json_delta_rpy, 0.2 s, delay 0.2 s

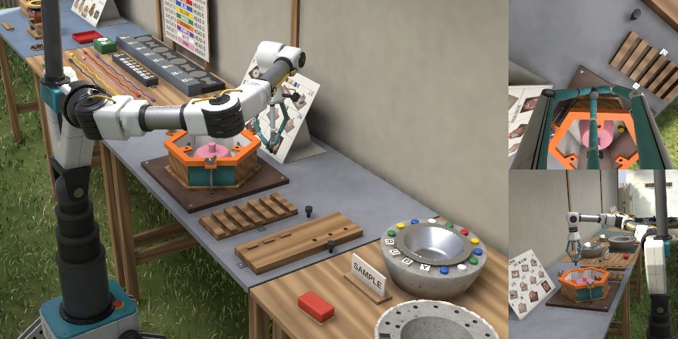R 566 -312 156, 1 -1 -100, -100 0 -1, 16, tips 0 -11 199, 12 7 199, -15 9 199. Base. Camera -581 -1978 1138, 48 74 -47, 84 -55 -1

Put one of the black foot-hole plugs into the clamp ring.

{"arm": {"position": {"x": -22.6, "y": 29.7, "z": 1.2}, "grip": 0.00}}
